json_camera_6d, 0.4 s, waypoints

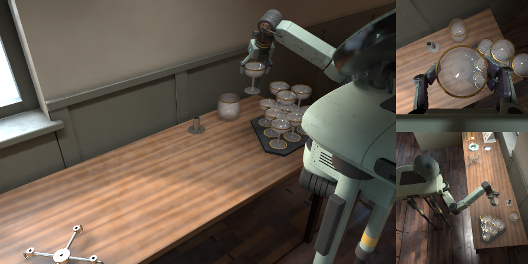R 229 -258 1371, -8 49 87, 98 -13 17, 89. Base. Camera 900, -1 -84 -55
{"arm": {"position": [0.229, -0.258, 1.371], "rotation": [-0.191, -0.861, 0.471, 0.978, -0.125, 0.167], "gripper": 0.089}, "base": [0.000, 0.000, 0.000]}

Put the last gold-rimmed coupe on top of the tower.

{"arm": {"position": [0.361, -0.295, 1.403], "rotation": [0.014, -0.874, 0.485, 1.000, -0.002, -0.032], "gripper": 0.081}, "base": [0.000, 0.000, 0.000]}
